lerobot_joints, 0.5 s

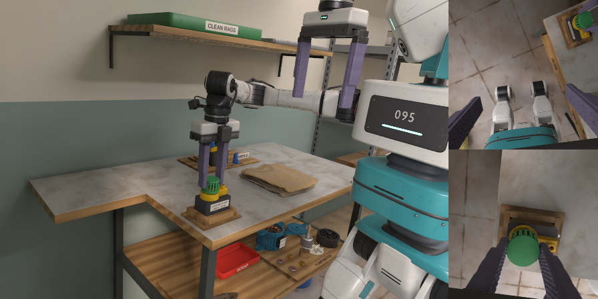R joints 88 48 -79 93 -91 99 -60, 496 -266 110, 0 0 -100, -97 -25 0, 47. L joints 140 -1 -100 68 140 -100 69, 369 -50 372, 0 0 -100, 0 -100 0, 128. Torso joints 301. Base. Camera 862 453 431, -46 -84 -27, -88 46 9
{"right_j1.pos": 87.7, "right_j2.pos": 48.3, "right_j3.pos": -79.1, "right_j4.pos": 93.2, "right_j5.pos": -91.3, "right_j6.pos": 99.2, "right_j7.pos": -59.8, "right_grip.pos": 36, "left_j1.pos": 140.3, "left_j2.pos": -0.8, "left_j3.pos": -100.2, "left_j4.pos": 67.8, "left_j5.pos": 140.5, "left_j6.pos": -100.2, "left_j7.pos": 68.6, "left_grip.pos": 100, "t1.pos": 301.2, "forward.pos": 0.0, "left.pos": 0.0, "turn_left.pos": 0.0}

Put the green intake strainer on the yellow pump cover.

{"right_j1.pos": 86.4, "right_j2.pos": 48.4, "right_j3.pos": -79.5, "right_j4.pos": 93.1, "right_j5.pos": -92.0, "right_j6.pos": 97.9, "right_j7.pos": -60.1, "right_grip.pos": 29, "left_j1.pos": 140.1, "left_j2.pos": -1.1, "left_j3.pos": -100.3, "left_j4.pos": 67.2, "left_j5.pos": 140.4, "left_j6.pos": -100.3, "left_j7.pos": 68.3, "left_grip.pos": 100, "t1.pos": 300.9, "forward.pos": 0.0, "left.pos": 0.1, "turn_left.pos": 0.0}
